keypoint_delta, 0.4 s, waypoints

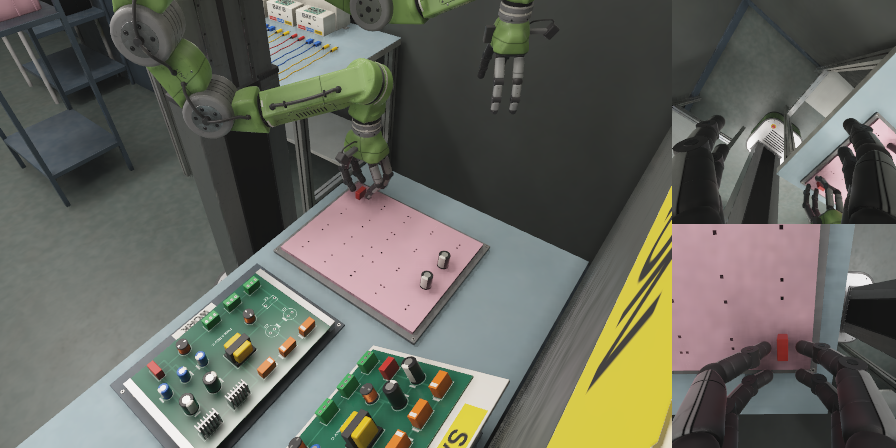R 44 662 776, 0 100 0, -78 0 63, 26, tips 18 -21 147, 18 21 147, -18 21 146, -18 -21 146. L 329 490 881, 0 100 0, -5 0 -100, 126, tips 18 74 147, 18 -74 147, -18 -74 147, -18 74 147. Base. Camera 682, -2 71 70, 100 3 0

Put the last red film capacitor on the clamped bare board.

R500500500491500507508501493t500505500i500494500m500496500r500504500 L500500500 B500500500
